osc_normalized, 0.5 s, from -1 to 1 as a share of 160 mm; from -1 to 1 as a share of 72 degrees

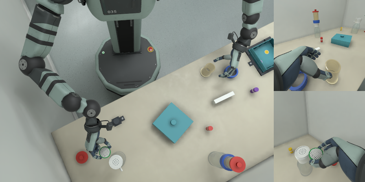R 648 -113 972, 49 50 -72, 71 -71 -1, 28, tips 13 12 105, 12 66 105, 6 38 53, -9 36 47. L 301 444 872, 13 -69 -71, -98 -18 -1, 66, tips 13 0 104, 18 -79 105, 3 -79 105, -10 -79 102. Base. Camera 608 16 1906, -21 2 -98, 8 100 1

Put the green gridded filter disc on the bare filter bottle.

[0.122, 0.099, -0.031, -0.001, -0.002, 0.003, 0.69, 0.000, 0.000, 0.000, 0.001, 0.007, 0.001, 0.000, 0.000, 0.000, 0.000, 0.000, 0.000, 0.001, 0.002, -0.001, 0.000, 0.000, 0.000, -0.65, 0.000, 0.000, 0.000, 0.000, 0.000, 0.000, 0.000, 0.000, 0.000, 0.000, 0.000, 0.000, 0.000, 0.000, 0.000]
